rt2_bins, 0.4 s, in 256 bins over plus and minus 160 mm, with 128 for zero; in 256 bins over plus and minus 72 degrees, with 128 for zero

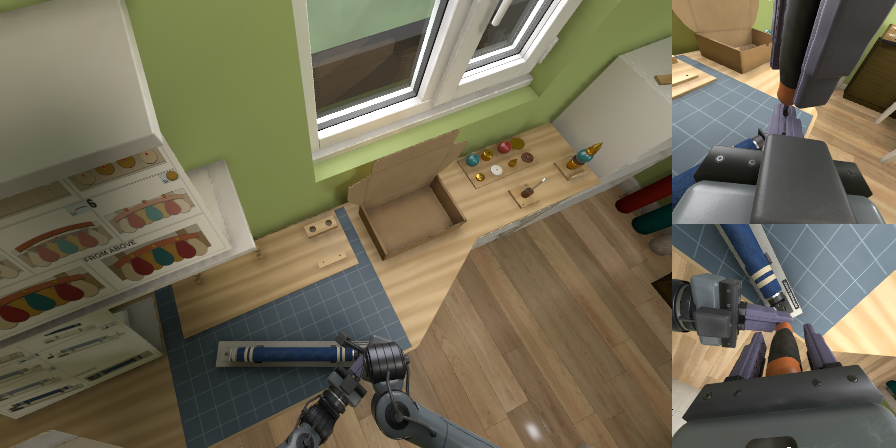R 172 -92 161, 0 0 -100, 95 -31 0, 54. L 171 -90 98, 73 -66 -21, -67 -74 0, 5. Base. Head 0 69. Camera 216 0 988, 36 0 -93, 0 -100 0

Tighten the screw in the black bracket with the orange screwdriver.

0 128 128 128 128 128 176 136 128 128 128 128 128 128 255 128 128 128 128 128
